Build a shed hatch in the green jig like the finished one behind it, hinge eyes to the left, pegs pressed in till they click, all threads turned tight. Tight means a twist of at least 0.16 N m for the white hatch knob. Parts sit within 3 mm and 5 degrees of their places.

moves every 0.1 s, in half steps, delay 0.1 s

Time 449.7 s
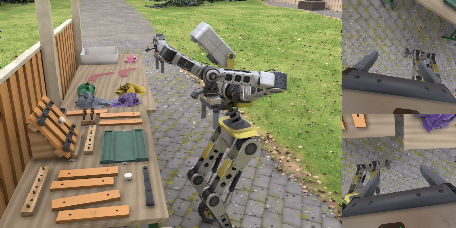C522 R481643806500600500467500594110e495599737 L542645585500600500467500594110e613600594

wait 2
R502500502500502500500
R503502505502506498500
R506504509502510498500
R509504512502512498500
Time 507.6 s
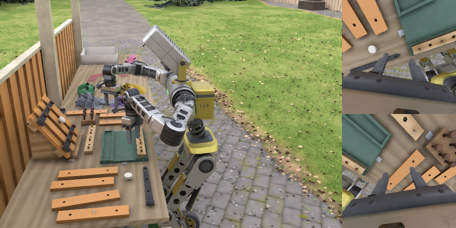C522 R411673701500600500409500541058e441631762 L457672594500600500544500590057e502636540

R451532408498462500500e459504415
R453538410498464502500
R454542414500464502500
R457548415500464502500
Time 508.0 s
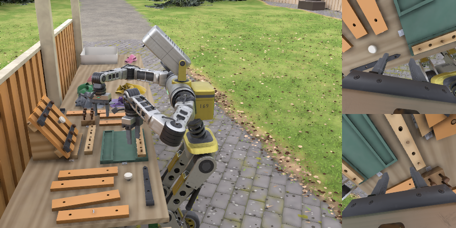C522 R401679683501600500401501517058e434632747 L457672594500600500544500590057e502637540

R460550423498466500500
R465544434498472500500
R473538451498480502500
R481530467500486502500
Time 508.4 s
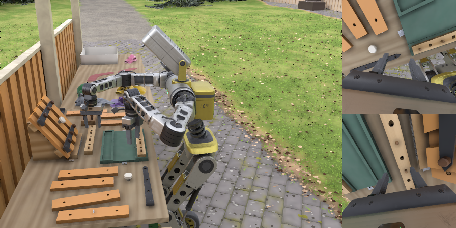C522 R392691665501600500401501490058e430638724 L457672594500600500544500590057e502637540

R488516484
R497504495498498500500
hold
hold
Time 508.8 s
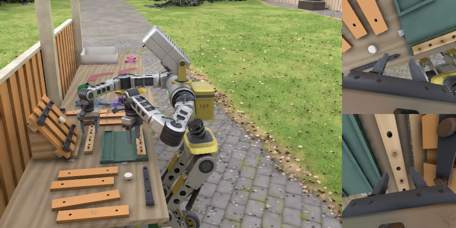C522 R390694661500600500401500485058e430639721 L457672594500600500544500590057e502637540

R500518500500500502500
R500536498
R500538498
R500528500
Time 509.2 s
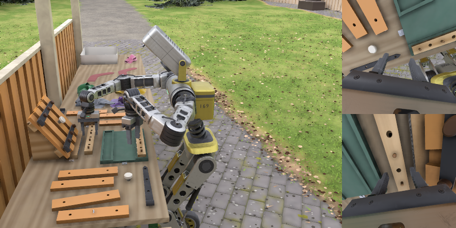C522 R390699661500600500401500485058e430642721 L457672594500600500544500590057e502637540

R500518500
R500510500
R500504500
hold
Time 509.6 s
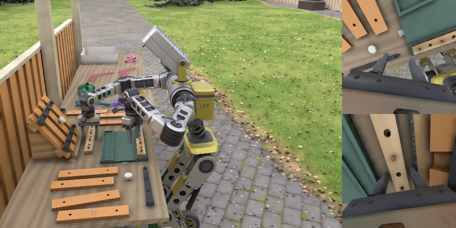C522 R390702661500600500401500485058e430644721 L457672594500600500544500590057e502637540

R500500500500500500460
R500500500500500500460
R500500500500500500461
hold
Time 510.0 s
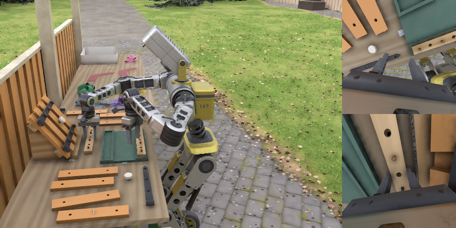C522 R390702661500600500401500485039e430644721 L457672594500600500544500590057e502637540

R502496500
R507480496
R516462488e498472500
R539454471497500503500e499474506
R560454456495500505500e498480500
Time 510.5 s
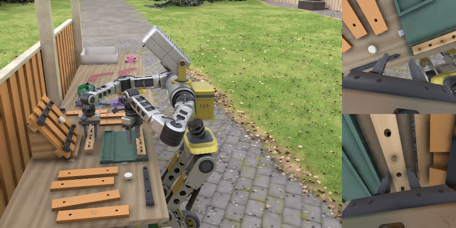C522 R393697659499600500401499485039e430640722 L457671594500600500544500590057e502636540

R570460448495500507500e498482492
R574470445495498505500
R571486450495498505500
R562502456495500505500
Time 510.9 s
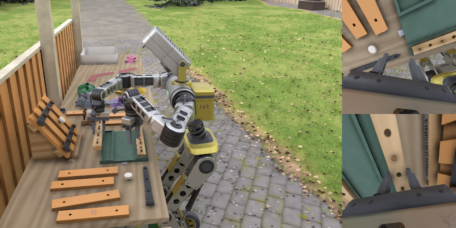C522 R406690649495600496401494485039e430637720 L457672594500600500544500590057e502637540

R544518468
R524524480498500500500
R511518494
hold
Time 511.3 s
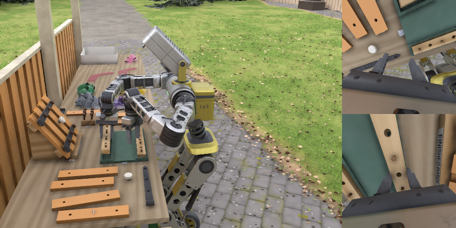C522 R416692642492599494402491485039e430639717 L457672594500600500544500590057e502637540

hold
hold
R500508500
R500516502502502500500
R502514502502506500500
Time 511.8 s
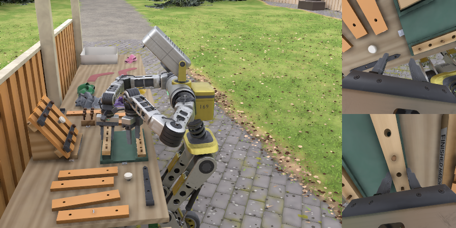C522 R417695642492600494402491485039e430641716 L457672594500600500544500590057e502637540

R502506502500508498500
R500504502500504492500
R500506502501504485500
R501506504503502487500
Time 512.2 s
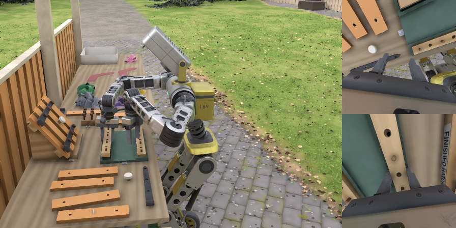C522 R417696642496600495401495487039e431642716 L457672594500600500544500590057e502637540

R502508508503500493500
R499510506503500497500
R497512505506500499500
R497514505506500501500
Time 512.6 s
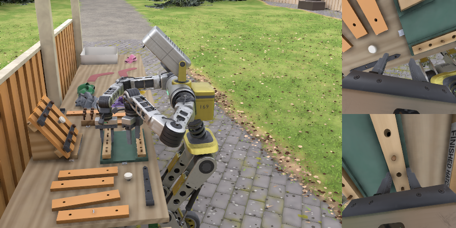C522 R417698642500600498401500486039e431643714 L458672593500600500544500590057e502637540

R499512504506500501500
hold
hold
R500500500500500500500
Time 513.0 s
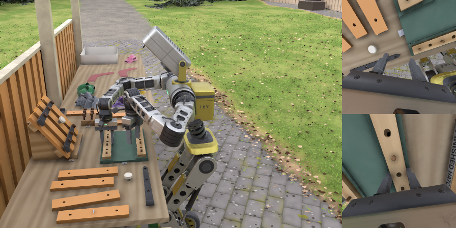C522 R417699642500600500401500486039e431643713 L457672594500600500544500590057e502637540

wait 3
R500500500500500500517 L479502490500492500500
R500498502 L455504481500482500500
R500482508502504500500 L428512473500472500500
R500466520502510500500 L411522467500466500519
